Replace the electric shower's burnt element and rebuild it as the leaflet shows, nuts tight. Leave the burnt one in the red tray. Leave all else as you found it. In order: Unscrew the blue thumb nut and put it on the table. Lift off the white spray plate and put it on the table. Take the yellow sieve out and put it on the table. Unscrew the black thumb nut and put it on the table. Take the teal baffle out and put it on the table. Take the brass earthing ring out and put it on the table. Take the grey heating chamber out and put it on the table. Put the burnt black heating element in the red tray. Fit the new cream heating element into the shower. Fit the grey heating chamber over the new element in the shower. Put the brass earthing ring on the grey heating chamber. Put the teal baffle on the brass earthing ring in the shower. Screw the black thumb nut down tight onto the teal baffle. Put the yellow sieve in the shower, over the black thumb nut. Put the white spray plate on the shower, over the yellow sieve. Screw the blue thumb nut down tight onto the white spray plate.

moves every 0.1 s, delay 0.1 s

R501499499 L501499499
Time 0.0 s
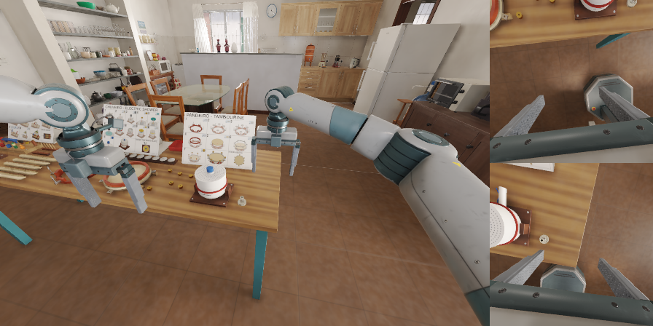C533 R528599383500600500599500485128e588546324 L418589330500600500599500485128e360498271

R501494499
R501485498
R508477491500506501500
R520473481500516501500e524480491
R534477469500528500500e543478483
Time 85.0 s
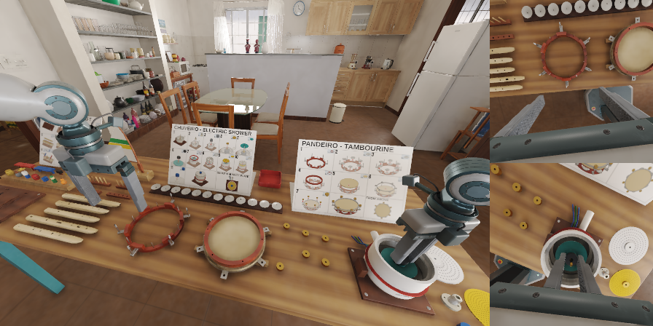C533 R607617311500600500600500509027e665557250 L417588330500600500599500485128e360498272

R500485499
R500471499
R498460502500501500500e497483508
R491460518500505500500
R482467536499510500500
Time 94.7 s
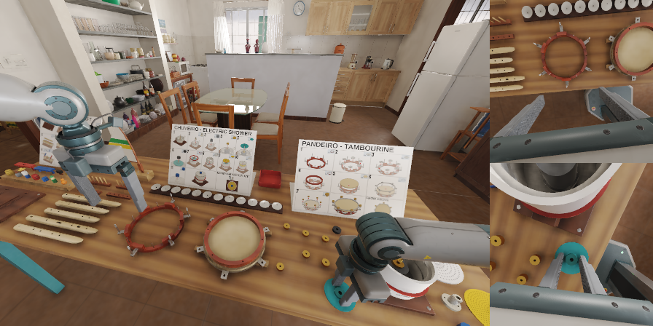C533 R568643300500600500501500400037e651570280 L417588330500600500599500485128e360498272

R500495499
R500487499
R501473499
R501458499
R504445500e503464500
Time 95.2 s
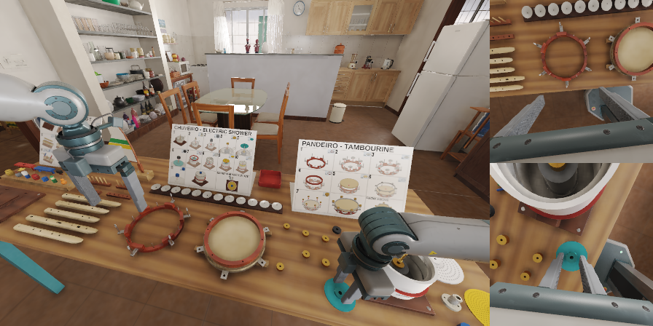C533 R569633300500600500501500400037e651566280 L417588330500600500599500485128e360497272

R508438501e506459496
R514436503e510458487
R523438504
R534445507500500500497
R545455510
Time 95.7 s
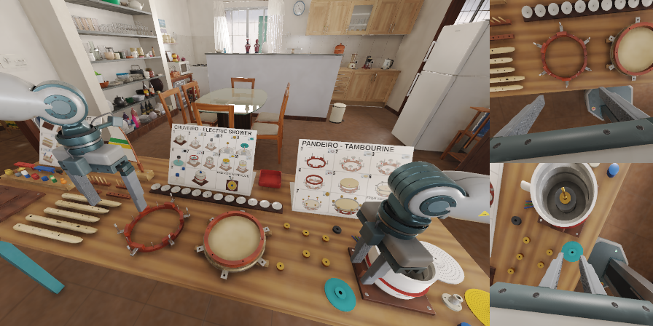C533 R576609302500600500501500400036e656549273 L417587330500600500599500485128e360497271

R554469513
R560482515
R560494515
R554503513e513506465
R542509510e509504474
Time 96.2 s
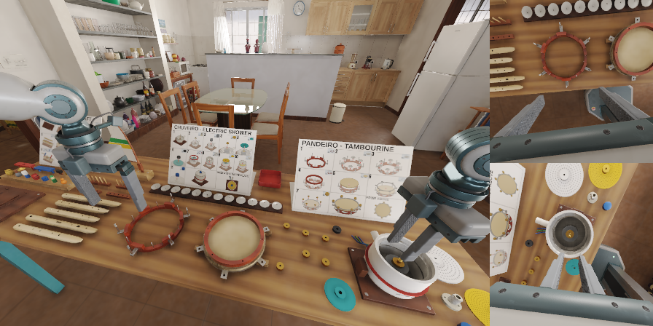C533 R599601309499600500501500400034e664549255 L417587330500600500599500485128e359497272

R527512507e505504485
R514511503
R506506501
hold
hold
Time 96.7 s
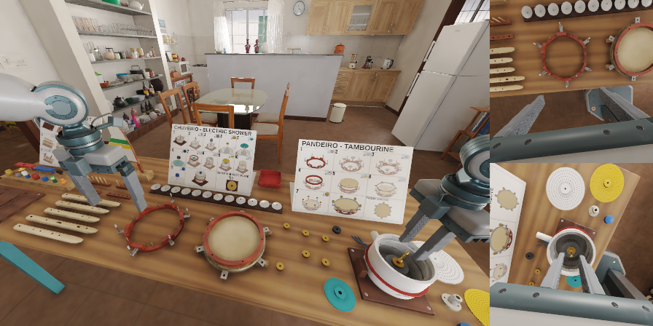C533 R607605311500600500501500400034e665551250 L417588330500600500599500485128e360497272

hold
R500507499
R500515499
R500527499
R500534499
R500535499
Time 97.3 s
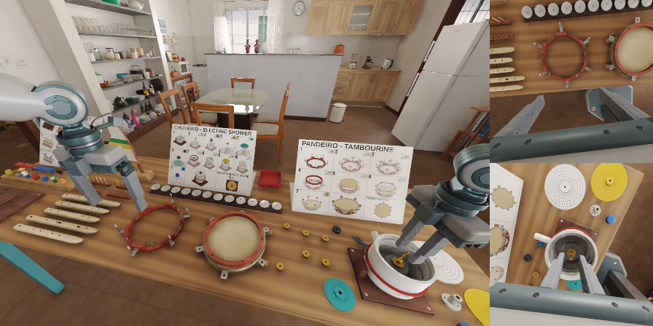C533 R607613311500600500501500400034e665554250 L417588330500600500599500485128e360497272

R499530499
R499522499
R499514499
R500507499
hold
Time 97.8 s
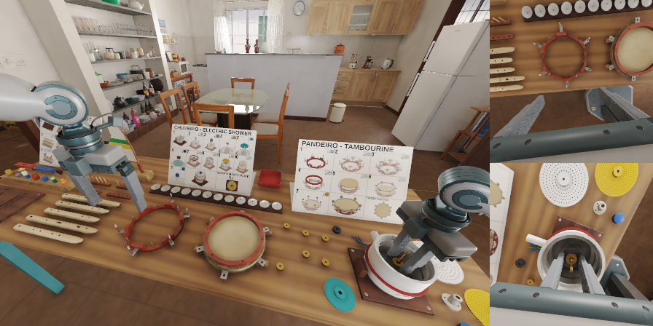C533 R607623311500600500501500400034e665557249 L417588330500600500599500485128e360497272

R500500499
R500499499500500500466
hold
hold
hold
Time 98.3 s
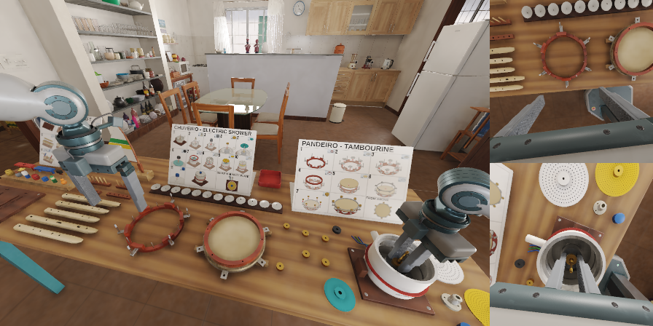C533 R607623311500600500501500400024e665557249 L417588330500600500599500485128e360497272

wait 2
R500495499
R500489499
R500478499
R499468499
R499458499
R501454502e498482506
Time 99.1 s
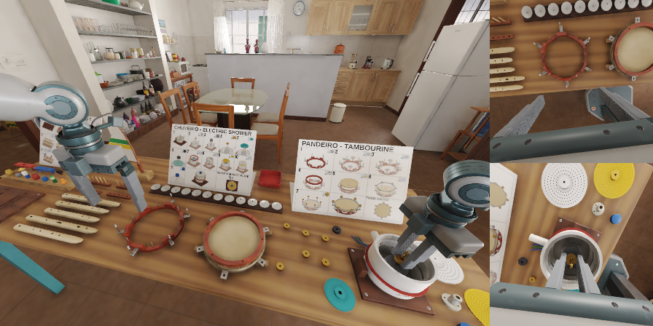C533 R607613311500600501501501400024e665554249 L417588330500600500599500485128e360497272

R512458515
R523467531
R533481544
R538494551
R538510552
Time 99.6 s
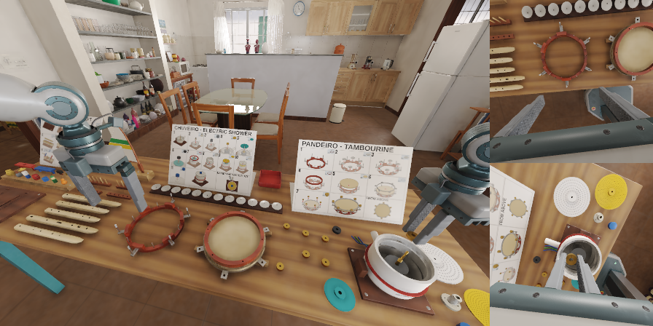C533 R614601322499600500501500400024e663550255 L417588330500600500599500485128e360497272

R537523549
R531539541e493513519
R525550533e494515516
R518559523
R513561515
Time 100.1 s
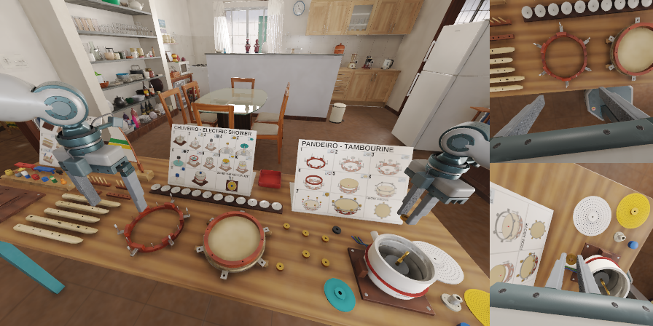C533 R629617341499600499501499400024e660555263 L417588330500600500599500485128e359497271

R508559508
R504553504
R501544501
R500535500
R499525499
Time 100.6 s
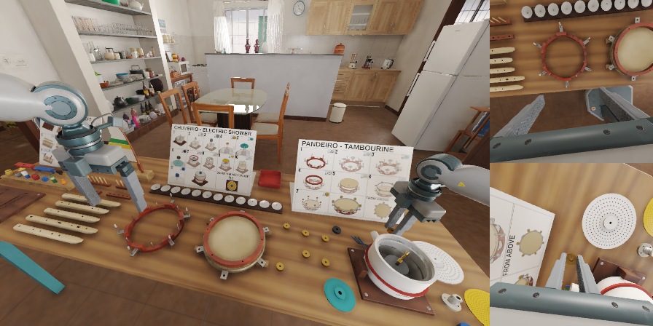C533 R631637344500600500501500400024e660564264 L417588330500600500599500485128e359498271

R500516499
R500508499
hold
hold
hold
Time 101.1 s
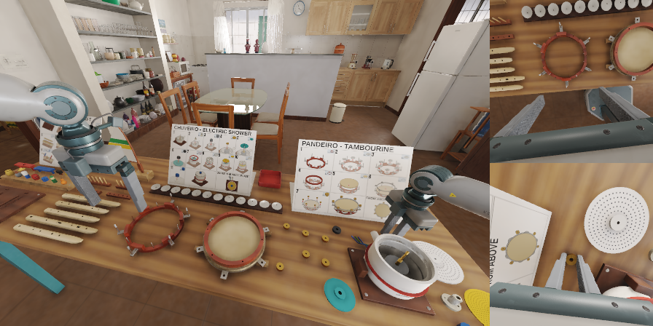C533 R631643344500600500501500400024e659566264 L417588330500600500599500485128e359497272

R499499499500500500511
hold
hold
hold
R500495499
R500487499
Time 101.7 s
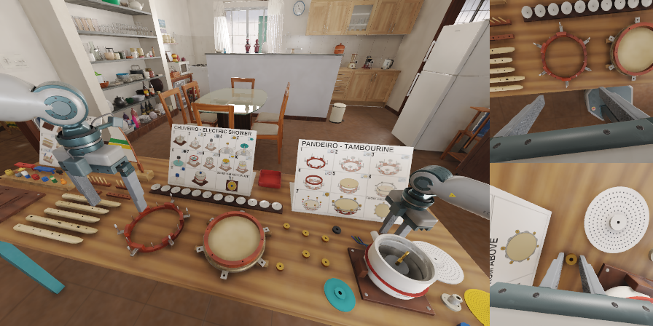C533 R630643344500600500501500400035e659566264 L417588330500600500599500485128e359497272

R500473499
R499456498e501482501
R497443496e502476499
R495436492
R491435486500500500524
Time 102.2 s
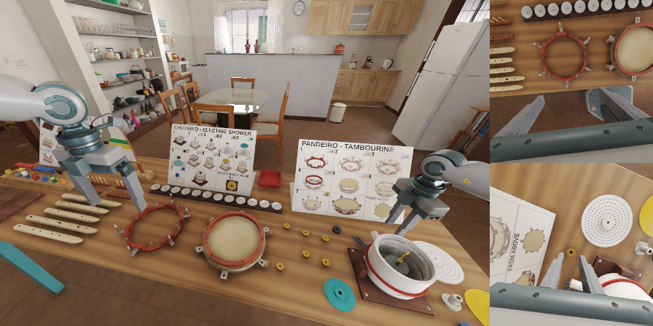C533 R630625343500600501501501400035e660558263 L417587330500600500599500485128e359497271

R485437478
R479445470
R472455461499500500500
R467469453
R462482447
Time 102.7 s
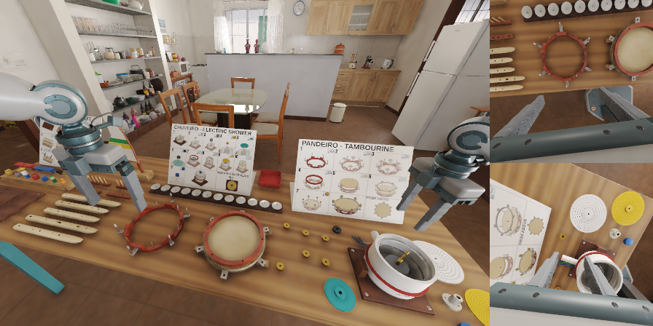C533 R619602328500600501501501400059e663551257 L417587330500600500599500485128e360497271

R463494448
R466503452e504498486
R474509463
R482512475
R490511486
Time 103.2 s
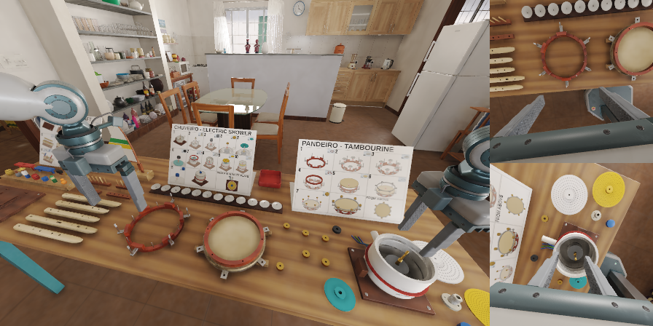C533 R608603312501600501501501400059e665550251 L417587330500600500599500485128e360497272

hold
hold
hold
R499500499
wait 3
R500508499
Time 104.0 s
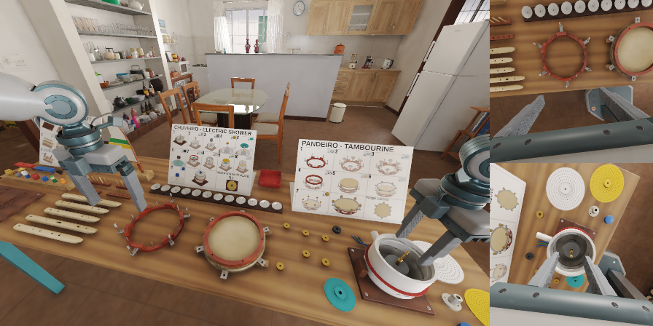C533 R607605311500600500501500400059e665551250 L417587330500600500599500485128e360497272

R500518499
R500532499
R500540499
R500541499
R500535499
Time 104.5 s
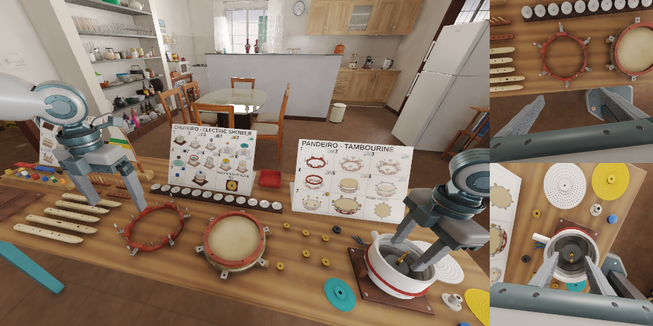C533 R607618311500600500501500400059e665556250 L417587330500600500599500485128e360497272

R500525499
R500517499
hold
hold
hold
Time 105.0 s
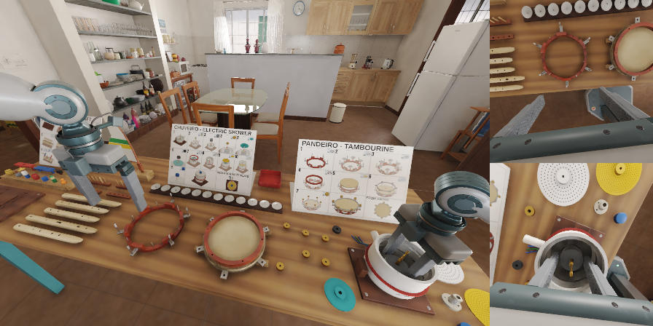C533 R607626311500600500501500400059e665559249 L417587330500600500599500485128e360497272

R499500499500500500460
R499499499500500500460
R499499499500500500460
R500499499500500500490
R500499499500500500490
R500499499500500500490
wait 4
R500491499
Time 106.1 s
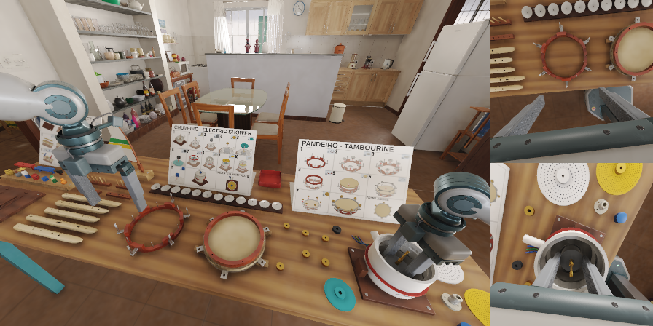C533 R607626311500600500501500400050e665559249 L417587330500600500599500485128e360497272

R500480499e500489502
R500461500
R500446499
R499436499
R496434498
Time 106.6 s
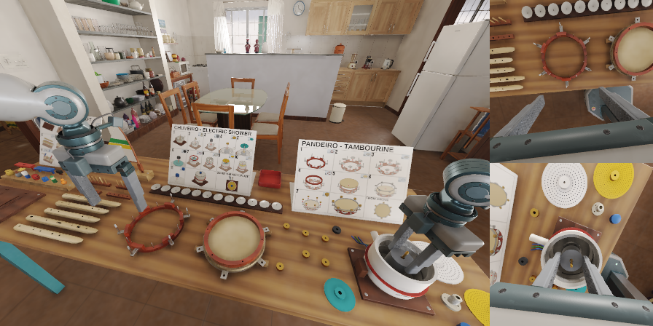C533 R607610311500600500501500400050e665553250 L417588330500600500599500485128e360497272

R481445497
R462460495
R446478494e483482543
R438489493e478483549
R435497492e474486552
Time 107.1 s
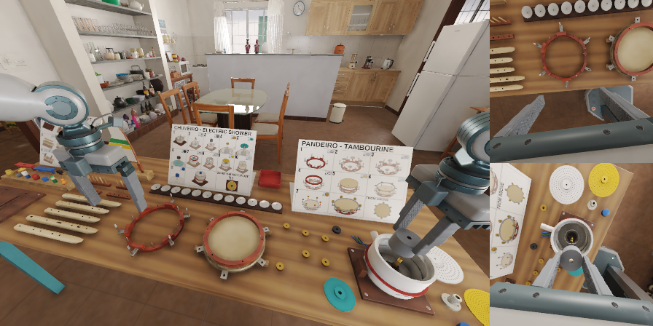C533 R591593310501600500501500400050e660544264 L417588330500600500599500485128e360497272

R434501491e470488554
R434506491e466490555
R435511492e462492555
R437520493
R441528493
